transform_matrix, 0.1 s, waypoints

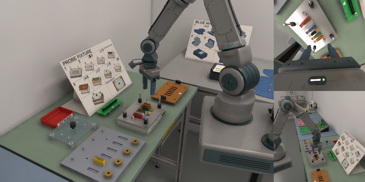R 429 -128 141, 0 0 -100, 70 -72 0, 57. Base. Camera 204 920 725, 23 -84 -48, -97 -26 0
matrix: 0.716 0.699 0.001 0.429 0.699 -0.716 -0.001 -0.128 0.000 0.001 -1.000 0.141; gripper: 0.057
base: 0.000 0.000 0.000

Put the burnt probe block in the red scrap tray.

matrix: 0.258 0.966 0.006 0.445 0.966 -0.258 0.006 -0.088 0.007 0.005 -1.000 0.102
base: 0.000 0.000 -0.001
